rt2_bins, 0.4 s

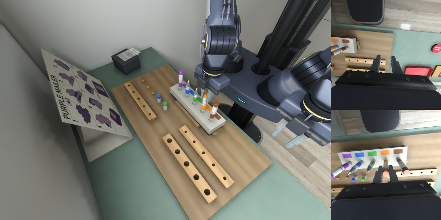R 398 14 153, 0 0 -100, 6 100 0, 17. L 388 274 218, 0 0 -100, 6 100 0, 30. Camera 742 252 611, -33 -50 -80, -80 59 -4

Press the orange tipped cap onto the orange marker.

0 128 129 130 128 128 128 171 128 128 128 128 128 128 186
